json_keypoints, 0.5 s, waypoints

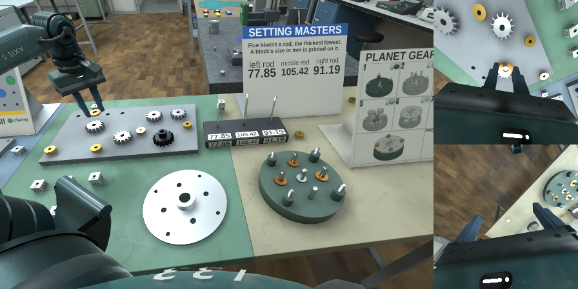R 382 -291 334, 0 0 -100, 0 100 0, 110. L 352 600 110, 0 -1 -100, -98 19 0, 28. Base. Head 30 43. Camera 100 42 444, 63 37 -69, 51 -86 0
{"right": {"points": [382.1, -291.2, 454.4, 382.1, -356.2, 334.5, 382.1, -226.2, 334.4]}, "left": {"points": [352.8, 600.8, 229.8, 328.6, 604.6, 109.9, 376.1, 595.3, 109.8]}, "base": [0.0, 0.0, 0.000], "head": [0.532, 0.756]}

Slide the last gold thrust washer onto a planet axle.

{"right": {"points": [382.1, -291.2, 454.4, 382.1, -356.2, 334.3, 382.1, -226.2, 334.4]}, "left": {"points": [377.4, 412.8, 228.9, 357.7, 415.6, 109.0, 396.3, 408.1, 108.9]}, "base": [-0.1, 0.1, 0.000], "head": [0.531, 0.755]}
